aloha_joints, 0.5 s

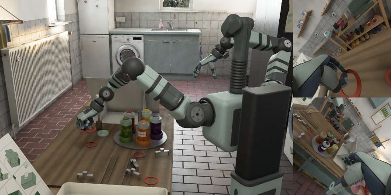R joints 154 40 81 118 57 -36 -39, 354 -58 332, 0 -1 -100, 63 77 -1, 81, tips 13 -10 103, 18 89 104, 3 90 105, -11 90 102. L joints 158 43 -2 101 70 1 27, 402 571 135, 3 8 -100, 0 -100 -8, 0, tips 14 -30 91, 16 -45 92, 6 -38 53, -8 -36 47. Torso joints 636. Base. Camera -886 874 720, 85 -41 -31, -44 -90 0
[2.749, 0.746, -0.036, 1.754, 1.219, 0.017, 0.479, 0.00, 0.014, -0.030, 0.091, 0.016, -0.045, 0.092, 0.006, -0.038, 0.053, -0.008, -0.036, 0.047, 2.695, 0.700, 1.413, 2.066, 1.003, -0.631, -0.686, 1.00, 0.013, -0.010, 0.103, 0.018, 0.089, 0.104, 0.003, 0.090, 0.105, -0.011, 0.090, 0.102, 0.636, 0.000, 0.000, 0.000]

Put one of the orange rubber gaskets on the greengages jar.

[2.680, 0.367, 0.092, 1.908, 1.208, -0.269, 0.871, 0.00, 0.016, -0.036, 0.088, 0.017, -0.039, 0.089, 0.006, -0.037, 0.053, -0.008, -0.035, 0.047, 2.695, 0.700, 1.414, 2.068, 1.002, -0.630, -0.684, 1.00, 0.013, -0.010, 0.103, 0.018, 0.089, 0.104, 0.003, 0.090, 0.105, -0.011, 0.090, 0.102, 0.636, 0.000, 0.000, 0.000]
